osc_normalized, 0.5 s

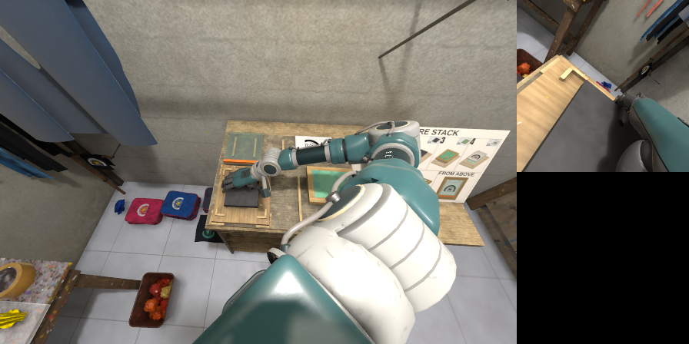R 407 -236 37, 0 1 -100, 69 72 0, 96, tips 14 -22 115, 21 126 111, 4 125 112, -12 126 108, -29 121 88. Base. Head -41 57. Camera 104 -51 734, 41 -35 -84, -66 -75 0

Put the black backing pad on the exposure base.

[0.000, 0.000, 0.000, 0.000, 0.000, 0.000, -1.00, 0.017, -0.001, 0.002, 0.000, -0.007, 0.001, 0.000, 0.000, 0.000, 0.000, 0.000, 0.000, 0.000, 0.000, 0.000, 0.000, 0.000, 0.000, 0.000, 0.000]
